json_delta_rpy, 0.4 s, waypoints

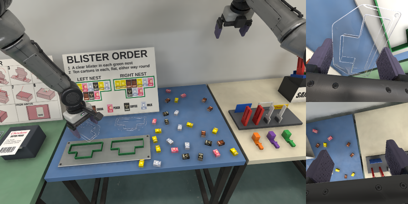R 269 -135 324, 37 0 -93, 0 -100 0, 94. L 60 491 56, 0 -1 -100, -78 62 0, 79. Base. Camera -456 207 576, 78 0 -63, -6 -100 -6

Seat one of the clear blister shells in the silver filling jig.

{"right": {"position": {"x": 0.1, "y": 0.0, "z": -0.2}}, "left": {"position": {"x": -10.7, "y": -1.0, "z": -0.3}, "rotation": {"roll": 0.0, "pitch": 0.0, "yaw": -17.8}, "grip": 0.81}}
